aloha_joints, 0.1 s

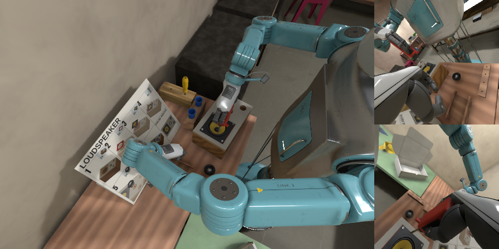R joints 75 28 -70 119 72 -70 12, 370 11 1102, 1 1 -100, 26 96 1, 35, tips 16 20 124, 21 70 125, 5 71 125. L joints 95 26 -120 52 -34 82 64, 501 201 1003, 0 0 -100, 63 78 0, 5, tips 17 -33 107, 18 -61 108, 6 -44 74. Torso joints 400. Base. Camera 378 436 1734, 15 -48 -87, -95 -30 0
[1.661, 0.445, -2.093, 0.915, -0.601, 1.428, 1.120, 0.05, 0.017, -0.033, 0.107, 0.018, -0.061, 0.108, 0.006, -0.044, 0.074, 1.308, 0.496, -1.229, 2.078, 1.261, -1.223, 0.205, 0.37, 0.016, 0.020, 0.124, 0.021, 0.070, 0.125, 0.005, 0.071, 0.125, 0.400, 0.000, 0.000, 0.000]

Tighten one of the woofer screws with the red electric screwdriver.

[1.664, 0.448, -2.093, 0.920, -0.602, 1.426, 1.122, 0.05, 0.018, -0.033, 0.107, 0.018, -0.061, 0.108, 0.006, -0.044, 0.074, 1.309, 0.469, -1.241, 2.101, 1.288, -1.223, 0.180, 0.22, 0.019, 0.056, 0.112, 0.020, 0.043, 0.115, 0.005, 0.055, 0.120, 0.400, 0.000, 0.000, 0.000]
